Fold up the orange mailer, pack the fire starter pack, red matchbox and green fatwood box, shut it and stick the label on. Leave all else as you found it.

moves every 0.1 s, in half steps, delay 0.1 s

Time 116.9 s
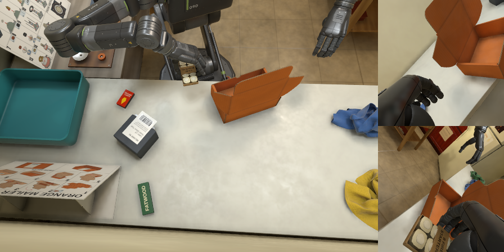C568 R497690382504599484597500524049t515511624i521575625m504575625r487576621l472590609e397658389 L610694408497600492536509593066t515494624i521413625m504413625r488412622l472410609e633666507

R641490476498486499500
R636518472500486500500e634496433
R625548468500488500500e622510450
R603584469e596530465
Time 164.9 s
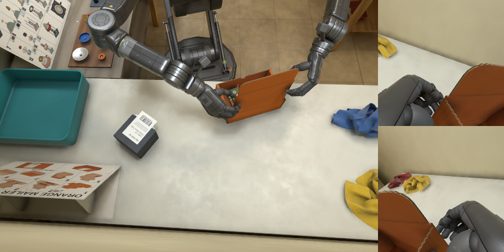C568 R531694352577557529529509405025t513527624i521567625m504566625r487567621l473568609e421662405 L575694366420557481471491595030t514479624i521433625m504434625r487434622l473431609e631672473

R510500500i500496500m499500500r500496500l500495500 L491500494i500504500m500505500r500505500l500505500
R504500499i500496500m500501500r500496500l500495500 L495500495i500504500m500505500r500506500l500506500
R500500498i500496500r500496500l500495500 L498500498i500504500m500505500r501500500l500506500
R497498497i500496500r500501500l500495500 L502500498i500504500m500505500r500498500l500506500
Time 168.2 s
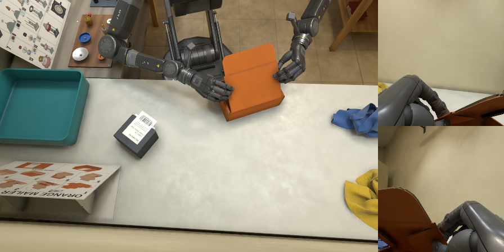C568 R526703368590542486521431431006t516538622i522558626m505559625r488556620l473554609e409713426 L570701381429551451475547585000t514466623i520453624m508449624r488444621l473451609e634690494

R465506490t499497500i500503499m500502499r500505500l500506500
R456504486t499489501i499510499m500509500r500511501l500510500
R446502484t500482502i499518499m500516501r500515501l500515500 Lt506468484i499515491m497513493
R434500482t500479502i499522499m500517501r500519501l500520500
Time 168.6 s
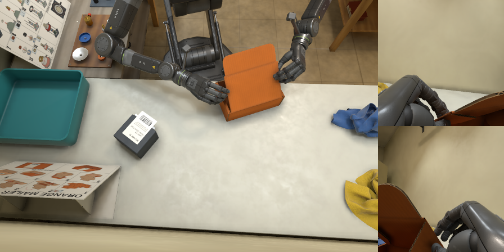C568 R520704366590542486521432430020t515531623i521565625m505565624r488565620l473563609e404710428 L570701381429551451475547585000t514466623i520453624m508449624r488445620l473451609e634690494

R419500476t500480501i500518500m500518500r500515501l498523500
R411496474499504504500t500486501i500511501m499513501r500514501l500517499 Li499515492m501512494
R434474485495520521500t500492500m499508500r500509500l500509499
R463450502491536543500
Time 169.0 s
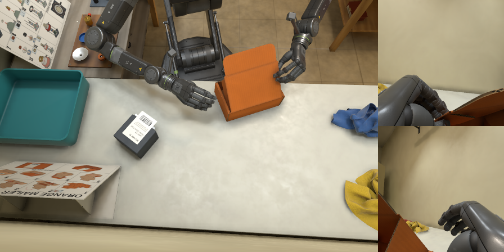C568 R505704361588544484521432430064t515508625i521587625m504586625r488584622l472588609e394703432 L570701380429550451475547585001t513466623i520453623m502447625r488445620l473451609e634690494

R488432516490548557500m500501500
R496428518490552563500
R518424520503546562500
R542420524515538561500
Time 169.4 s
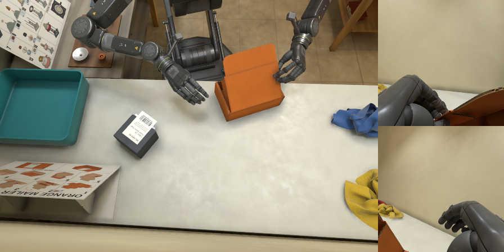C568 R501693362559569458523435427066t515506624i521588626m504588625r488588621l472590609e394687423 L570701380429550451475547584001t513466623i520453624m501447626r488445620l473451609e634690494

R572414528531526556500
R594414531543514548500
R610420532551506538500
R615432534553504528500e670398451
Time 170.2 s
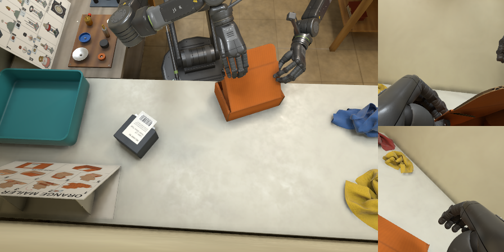C568 R536672376512599498531494405066t515506624i521588626m504588625r488588621l472590609e452656402 L570701380429550451475547585001t515466623i521452624m507448625r488445620l473451609e634690494

R575546541508500502500 Lt505469485i498514493m497515491
R529546537e522518501
R495546534
R487544530500500500500 Lm501513492r500506497
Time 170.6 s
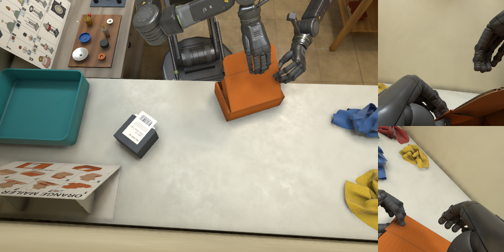C568 R549680383510599503531500405066t515507624i521588626m504588625r488588621l472590609e460659402 L570701381429550451475547585001t514466623i521453624m504448625r488445620l473451609e634690493

R489548524
R494550517500500500500 Lt508466484i499510494m502512493
R494548511489500495500t498498500 Li499508496
R494544507473500492500 Lt511464483i499506497r501506497
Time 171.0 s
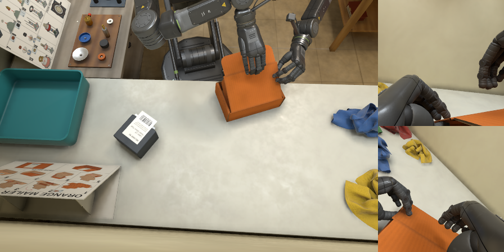C568 R548688388510599503531500405066t516507624i521588626m504588625r488588621l472590609e459664401 L570702380429551451475547585002t511469623i520457622m501447625r487444620l473451609e634690494

R496540499463500490500
R499538494462500488500t497500500
R501536484475500491500 L500498500504498501500
R503534476491500496500e494516501
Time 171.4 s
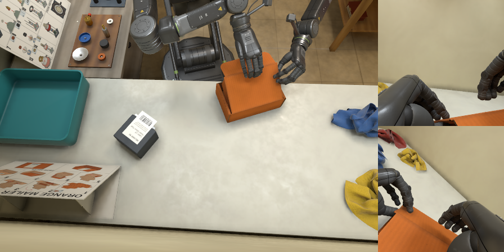C568 R548695387517597482530478407069t515504624i521588626m504588625r488588621l472590609e455669401 L571702380429550451475547585002t511468623i519456622m501447625r487444620l473451609e634690493

R507534469509500504500t498503501
R507530469525500509500
R505522477525500508500t500504501
Rt500505500 Lt511465483m504514492
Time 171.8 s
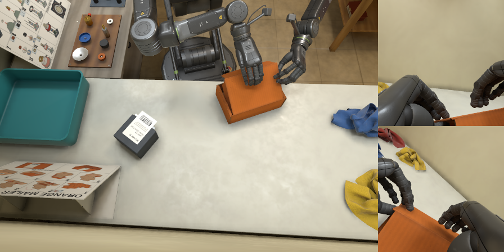C568 R549701382513599490530487406069t514503625i521588626m504588625r488588621l472590609e457670401 L571702380429551451474547585002t512468623i519455622m501447625r487444620l473451609e634690493

hold
Rt500506500
R498500498t501506500
R499502496494500499500 L495502503500500500500
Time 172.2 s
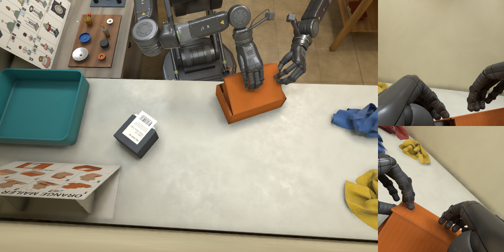C568 R549702381513599494530490405068t514505624i521588626m504588625r488588621l472590609e457670401 L571702380429551451474547585002t512468623i519455623m501447625r487444620l473451609e634690493

R503508495487498495500 L495502503494500499500
R503518497481498494500 L494506507487500495500
R500524500483498494500t502506500 L494514511479500493500t511466484m504515492r501506497
R497528505485500495500 L491520514473500492500
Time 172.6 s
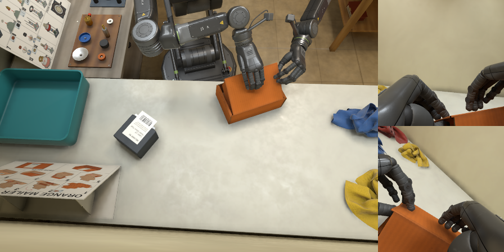C568 R550704381515598486531482407067t513506624i521588626m504588625r488588621l472590609e456673401 L571703380431549447476553581002t512467623i519454623m501447625r487445620l473451609e632697496

R495526505487500495500 L491522514473500492500
R496524507487500495500t503504500 L493522515474500490500
R497518505487500495500 L494522511475500491500m503515491
R497514505487500495500e498508500 L494520509479500493500
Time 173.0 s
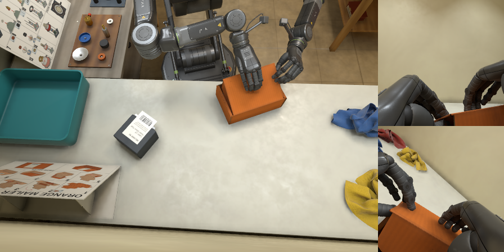C568 R550708382518596479531474409067t514506624i521588626m504588625r488588621l472590609e455676402 L570706383433543439480568570001t513467623i518453623m503447625r488445620l473451609e626710500

R497508503 L495514505488500497500
Rt503505501m500499500
L498506500
Rt504506501m500498500
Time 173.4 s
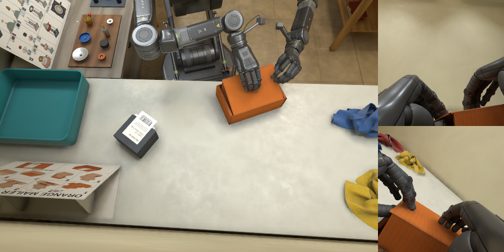C568 R549710382519595474531469410068t514505624i521588626m504589625r488588621l472590609e454677401 L570707383434539436481575564001t513467623i518453623m502447625r488446619l473451609e624714501

Rt504503501i500502500m500501500r500502500l500502499 Lt510471487i501508496m504513492r500504498
L498508502t504487496i501503499m502506497r500501499
Rr500502500 L497510503t500501500i500499500m501500500r500499500
L499510504m500499500l500499500
Rt502503500 L501506504t500502500i499498500m500498500r500499500l500497500
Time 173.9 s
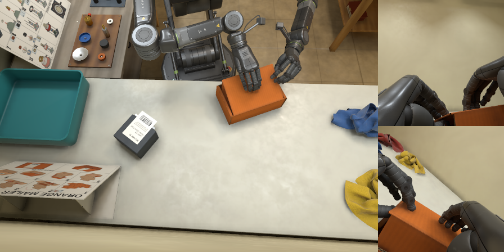C568 R549710382519595474531469410070t517504625i521589626m504589625r488590621l473588609e454677401 L570708384434539436481574564004t512468623i519452623m502446625r487444619l473451609e624714502

Rt501503500 L509504506t501501500i499498500m499498500r500498500l500496500
L516504510t502502499i499496499m500496499r500496500l500495500
Rt499502499 L528504514t503507500i500484501m500489499r500493500l499486500
L537502516t504513500i501479500m500482499r500485501l500483500
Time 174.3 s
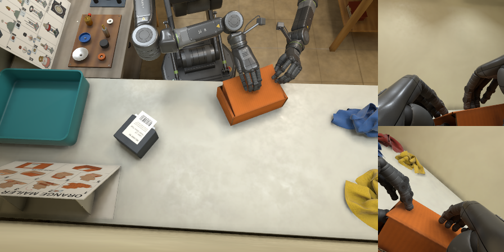C568 R550710382520595474530469410069t518506625i521590626m504589625r488590621l473588609e454677401 L572709385434539436481574565014t512473623i518447624m501441625r487440620l473446609e625712504

R497500503498500500500t498501499 L547500520t503511501i503478501m503484499r500490501l500486500
R497502503t498500500 L558498523t501503501i503491501m502492500r501493501l500490500
R498504508507502506500 L574498528t500497501i502499501m502500501l500493500
R499502512520502513500t499498500 L587496531
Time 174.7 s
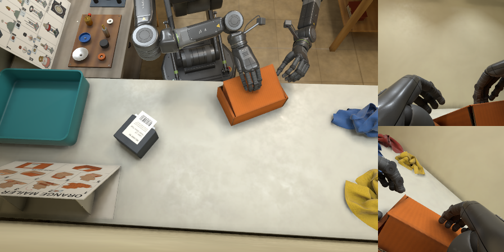C568 R550710382520594473530468410069t516506624i521590626m504590625r488590621l473588609e455677401 L582709389434539436481574565042t515483624i521425625m503425624r487428621l472429609e629706510

R500502516525502518500 L586476537
R501504515526502520500 L576456543
R497508512523502517500t500499500m500496500 L546456535
R498510510521500515500m500495500 L518474518
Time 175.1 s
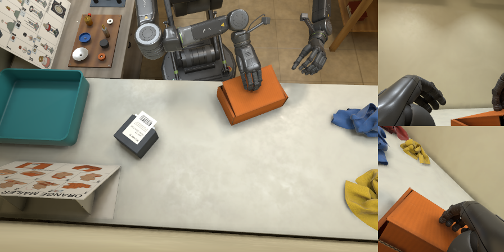C568 R550711385508599488531486406072t515505624i521590625m504593625r488590621l473588609e459675402 L598705396434539436481574565037t515479625i521428625m504427625r488427621l473425609e634693518

R496514509518500512500
R497514505516500510500m500494500
R497514503513500507500
R498512502
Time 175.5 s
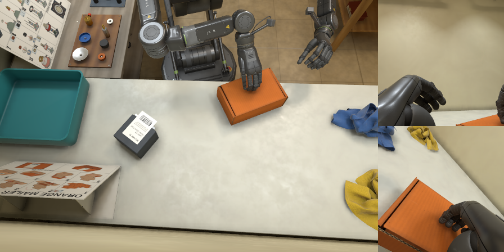C568 R549714387501600499532499405071t515504624i521590626m504590625r488590621l473588609e462675402 L599703397434539436481574565037t515479625i521428625m504427625r488427621l473425609e634692518

R498512502503500503500e504498501
R498512502
R498514502m501499501
R498512502
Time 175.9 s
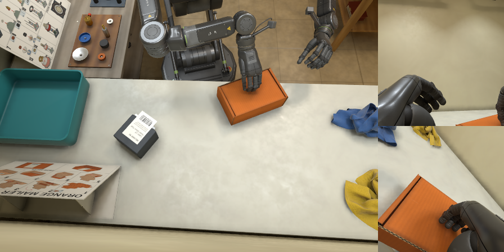C568 R549714387500600500532500405070t515504624i521590625m504588625r488590621l473588609e462674402 L599703397434539436481574565037t515479625i521428625m504427625r488427621l473425609e634692518

R497502503
R497486503m501500501
R498452502504500501500
R498418502
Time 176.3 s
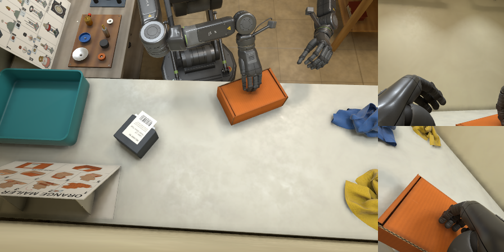C568 R549714387499600501532501405070t515504624i521590625m505588626r488590621l473588609e462673402 L599703397434539436481574565037t515479625i521428625m504427625r488427621l473425609e634692518

R497424503m499501500
R497460503
Rm499502499
hold
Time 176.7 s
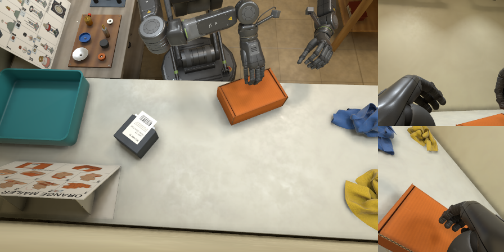C568 R549703387499600501532502405070t515504624i521590625m504589626r488590621l473588609e463668402 L599703397434539436481574565037t515479625i521428625m504427625r488427621l473425609e634692518

Rm500501500
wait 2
R496498501 L497496503
R496498501
hold
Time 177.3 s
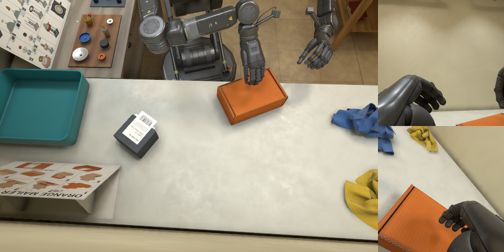C568 R549703387499600502532502405071t515504624i521590625m504590626r488590621l473588609e463668402 L599703397434539436481574565037t515479625i521428625m504427625r488427621l473425609e634692518

hold
R468500495497506495500t500503500i500499500m500498500r500498500l499501500
R436502486492512492500t500509500i500493500m500493500r500492500l499495500e436506492
R397504475485520484500t500513500i500489500m500488500r500488500l499490500e397514492
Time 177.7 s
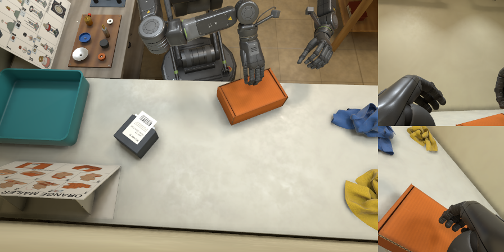C568 R546703386501600500530500405069t515505624i521589625m504589626r488589621l473588609e457669401 L599703397434539436481574565037t515479625i521428625m504427625r488427621l473425609e634692518

R375504471480526479500t500513500i500489500m500488500r500488500l500490499e378518498
R361508470475534476500t500511500i500488500m500488500r500488500l500491499e366528505
R359508469469538475500t500501500i500496500m500496500r500495500l500497500e369530518
R359508469462540475500t500508499i500495499m500497499r500495500l500496500e377532528
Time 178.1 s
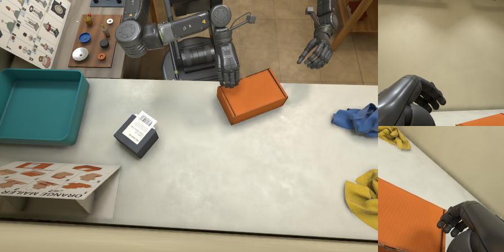C568 R523704380513598485511483402040t515520624i521575626m504575626r488574621l473576609e433674402 L599703397434539436481574565037t515479625i521428625m504427625r488427621l473425609e634692518

R359508469458540478500t500499500i500497500m500497500r500498500e384532536
R359512471457540482500t500503500i500495500m500495500r500497500l500497500e393532542
R361512470454538486500t500503500i500498500m500499500e401530548
R361512470453536490500t501521495i500490498m500495498e408526554
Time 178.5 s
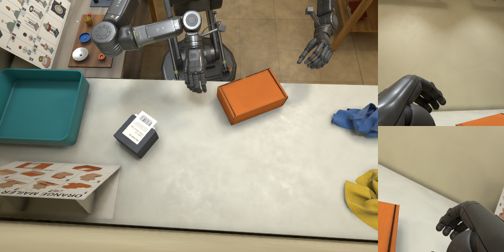C568 R497706373518587455482458411034t515522624i521570625m504571625r488571621l473573609e411679410 L599703397434539436481574565037t515479625i521428625m504427625r488427621l473425609e634691518

R362512468454534494500t500502500i500499500m500499500e414522555
R364510468458530497500t500507498i500495499m500496499e420514558
R368512467461528502500t499490503i500504501m500501501e426508557
R384510470469522503500
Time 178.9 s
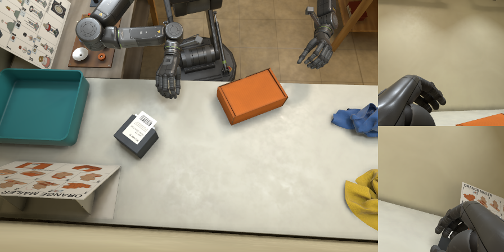C568 R471707365509570429463436432021t516531622i521566624m504568625r488570621l473572609e395682421 L599703397434539436481574565037t515479625i521428625m504427625r488427621l473425609e634692518

R401508476479516504500
R426504482487510503500
R446502486491506502500
R471500494
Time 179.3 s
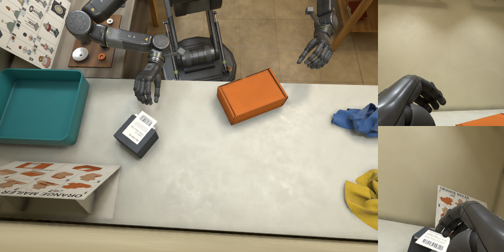C568 R453708360500559420459427446030t515524625i521569625m504569625r488570621l473572609e387682429 L599703397434539436481574565037t515479625i521428625m504427625r488427621l473425609e634692518

R486500499498502502500
R498498502
hold
hold
